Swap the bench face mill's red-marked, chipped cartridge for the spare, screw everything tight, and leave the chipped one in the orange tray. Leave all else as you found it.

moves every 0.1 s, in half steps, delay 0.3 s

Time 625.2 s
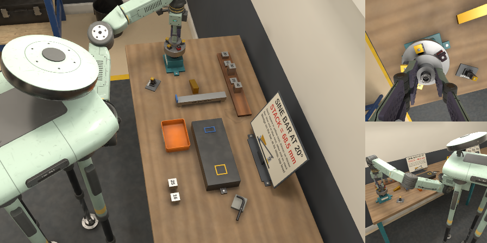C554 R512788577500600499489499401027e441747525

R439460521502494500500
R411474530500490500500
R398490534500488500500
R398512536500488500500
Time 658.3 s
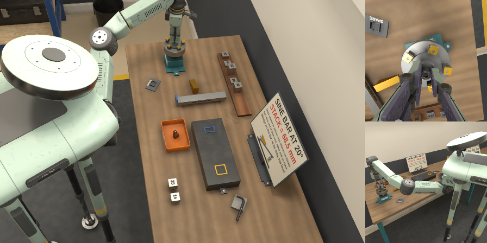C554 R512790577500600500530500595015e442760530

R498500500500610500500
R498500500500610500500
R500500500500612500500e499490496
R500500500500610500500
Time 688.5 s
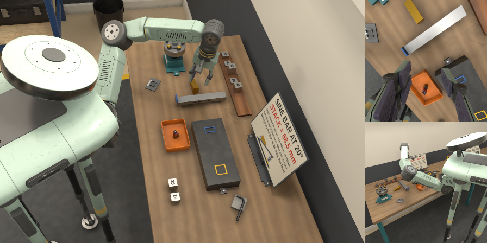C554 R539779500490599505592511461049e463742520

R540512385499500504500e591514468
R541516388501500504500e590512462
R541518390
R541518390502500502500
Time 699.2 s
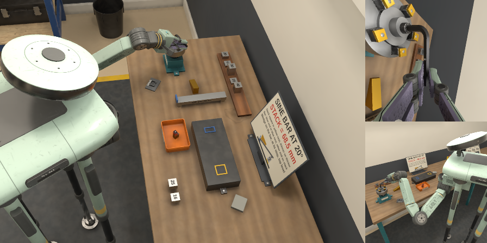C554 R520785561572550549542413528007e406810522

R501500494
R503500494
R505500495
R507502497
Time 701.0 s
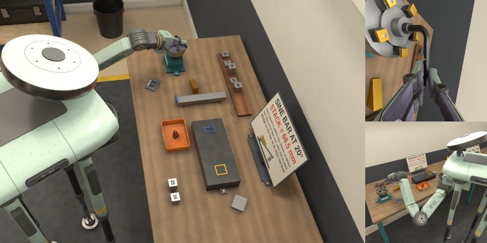C554 R520785561572550549542413527007e406810522

R479500492500536500500
R479502492500536502500
R479502494500536502500
R478500496500536502500
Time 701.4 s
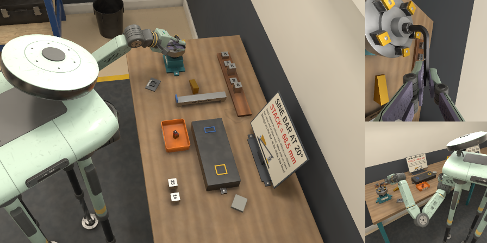C554 R517785560579550536545413520007e403814519

R478500496500536502500
R478500498500534502500
R480500498500530500500
R486500497500522500500
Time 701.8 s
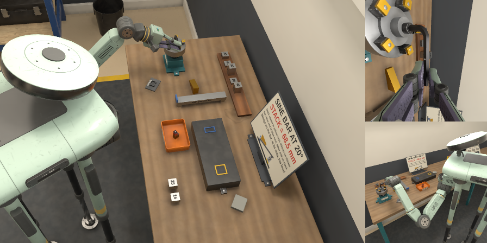C554 R513785560586550513549413508007e403816518

hold
R496500497502504502500
hold
hold
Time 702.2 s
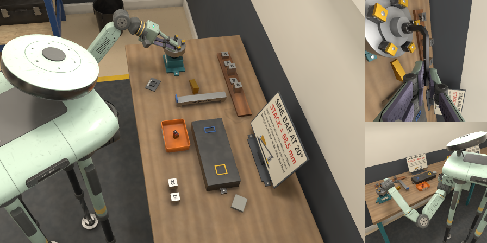C554 R510785560587549498549413499007e405816519

R498502498
R496504497500504502500
R490504500500516502500
R481504503500528502500
R477502504500536502500
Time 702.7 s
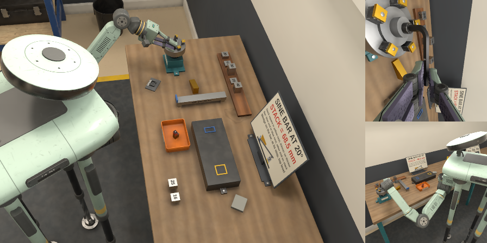C554 R509785560587550498549413498007e405816519

R477502506500536502500
R476502508502536502500
R476502508502536502500
R478502508502534502500
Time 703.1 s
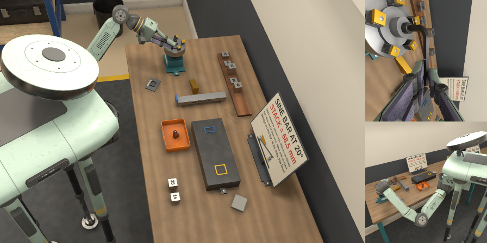C554 R506785561585549480548413489007e409814522

R480502509502528502500
R487502506504516503500
R489502502504508503500
hold
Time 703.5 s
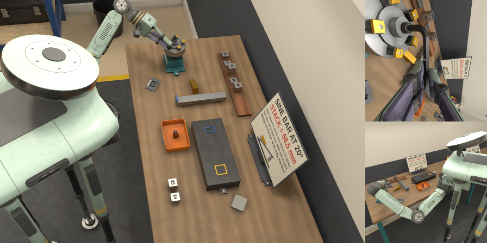C554 R503785562578549461544413479007e415809526

hold
R496502499502492502500
R501502496502484502500
R501500496502486500500
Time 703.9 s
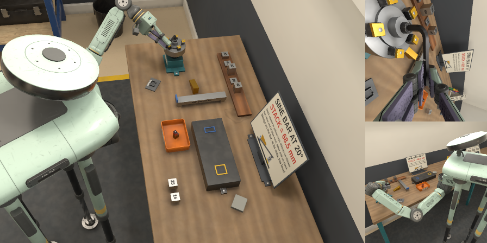C554 R502785562576549458543413477007e416808527

hold
hold
hold
R498498502
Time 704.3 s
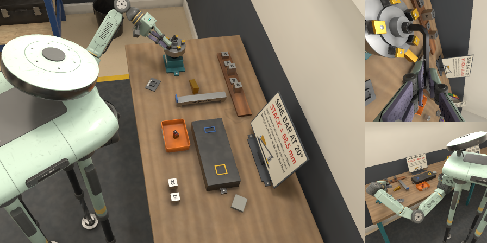C554 R503786562579549464545413479007e413811525

R498494502502498502500
R500492500
R500490500
R500490502
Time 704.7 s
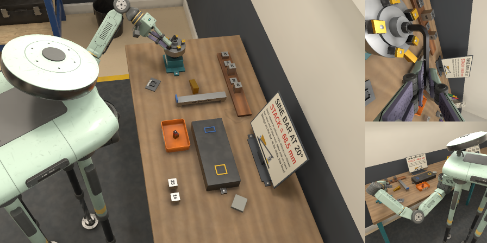C554 R503785562579550464545413479007e413810525

R500492502
hold
R500498500
hold
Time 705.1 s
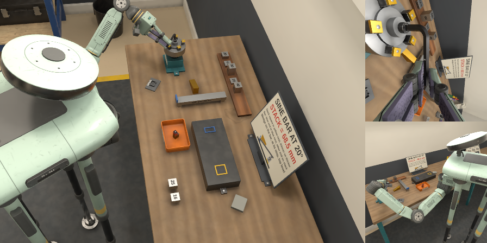C554 R503783562579550465546414479007e413809526

hold
R501470494
R508446481501500504500
R524452446506500513500
R539476410510500520500
R546492393512500525500
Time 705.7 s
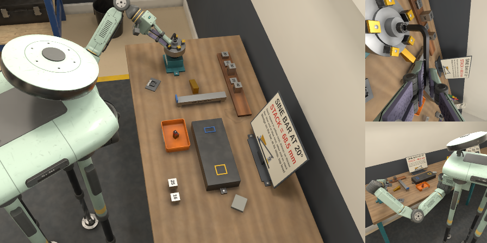C554 R503779561579550465546414479007e414804527

R547498389510500524500
R547502389510500524500e507450507
R547502387511500527500
R547502387511500527500
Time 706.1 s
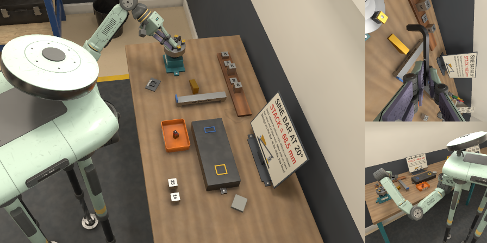C554 R511774542570565470559424473007e414797528

R550502385509500526500
R547504389510500524500
R547504391510500524500
R547504389510500524500
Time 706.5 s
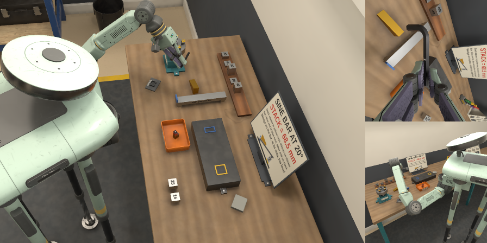C554 R521775518556579477572439467007e419782530

R549506389510500524500
R547508389510500522500e590408484
R547510389508500522500e600416476
R547512389508500522500e624444476
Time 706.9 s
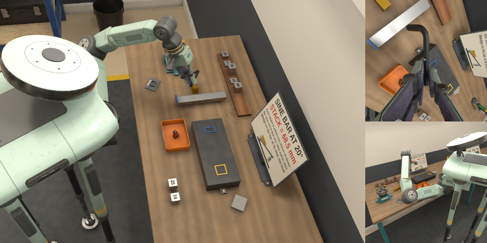C554 R531776494540590483582456464007e436763530

R547514389508500522500e647472472
R547516389509500520500e647480462
R547516391509500520500e648490450
R547518389509500520500e640486434
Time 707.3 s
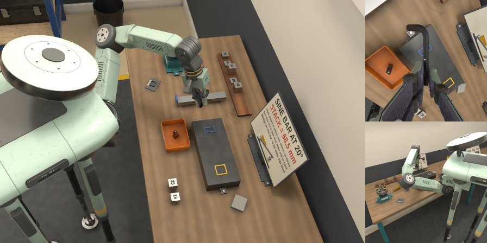C554 R541778470524597490588474461007e462750525

R547522391509500518500e624484423
R547522391509500518500e625502415
R547522391507500518500e617510408
R547526389507500518500
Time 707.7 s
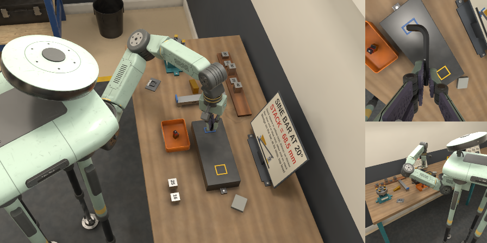C554 R551782447508600497591491460007e492747511

R547526389507500516500
R547526391507500516500
R547528391505500517500
R546530395507500518500e561518369
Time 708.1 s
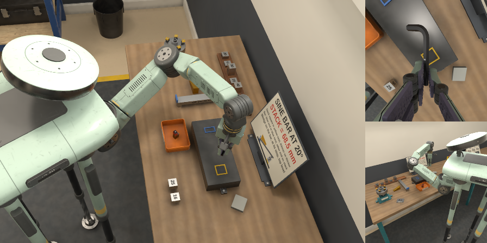C554 R561787423494600503592507460007e514748488

R544538394509500518500e550524359
R539558408509500520500
R533580423510500524500
R524598449509500526500e523560388
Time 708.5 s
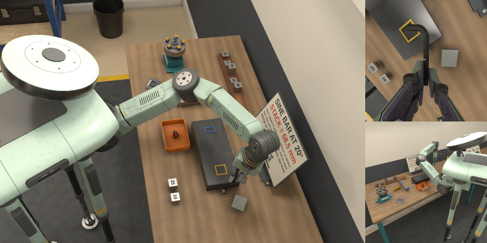C554 R571793400480598509590522462007e528752459

R514608468509500526500e513552399
R506588487509500520500e503538429
R503560496506500513500e500528455
R502530500e499514482
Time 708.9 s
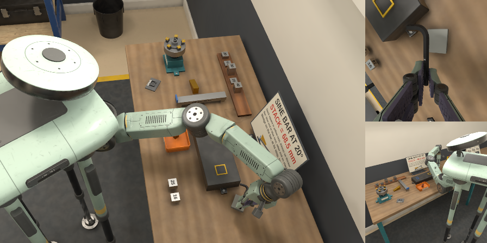C554 R577811385462591516584542465007e533765434

Re501504496
hold
hold
R500506500
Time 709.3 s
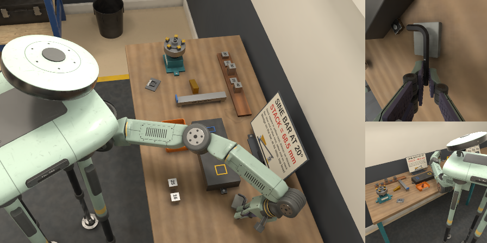C554 R577822384454587520580550466007e534769428

R500512500
R498514502
R498514502
R500508500
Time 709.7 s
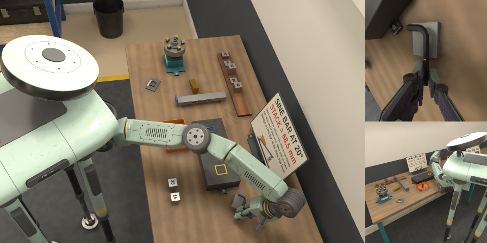C554 R577823384454587519580550466007e534769428

hold
hold
hold
R500500500500500502511
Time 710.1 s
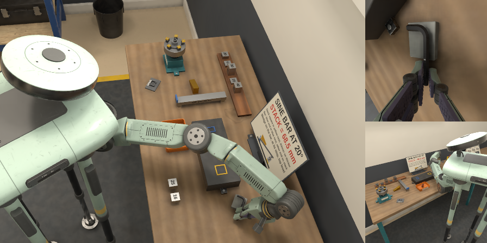C554 R577825384454587519580550466007e534770429

hold
hold
hold
hold
hold
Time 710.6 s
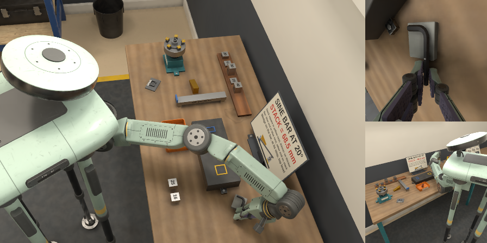C554 R577825384454586519580550466014e534770428

R505486497500500498532
R516458493499500496500e487476469
R520422491494500487500e479438482
R513396494489500473500
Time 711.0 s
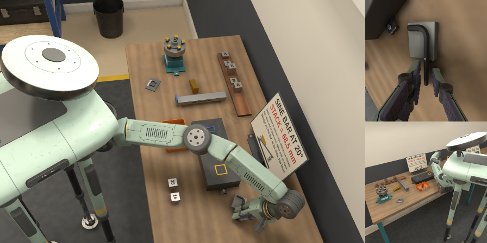C554 R577824384454587519580550466019e534770428

R506398499487500469500
R502424500490500476500
R502456498494500487500
R502482498
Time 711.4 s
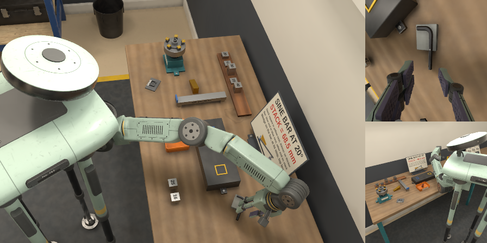C554 R580805383469594513586534463049e529753431

R500496500
R500500500500500500500
hold
hold
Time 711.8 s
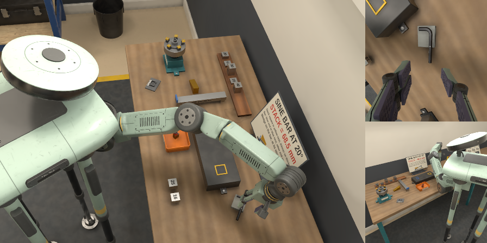C554 R581799383474596511588528462050e527748434

hold
hold
hold
hold
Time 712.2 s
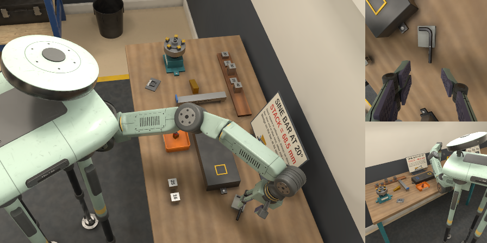C554 R581799383474596511588528462050e527748434

hold
hold
hold
hold
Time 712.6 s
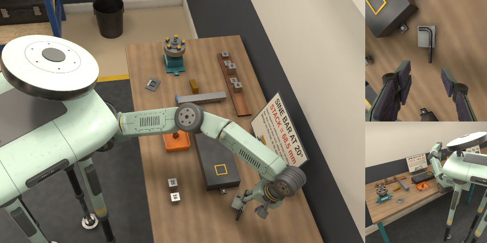C554 R581799383474596511588528462050e527748434

done
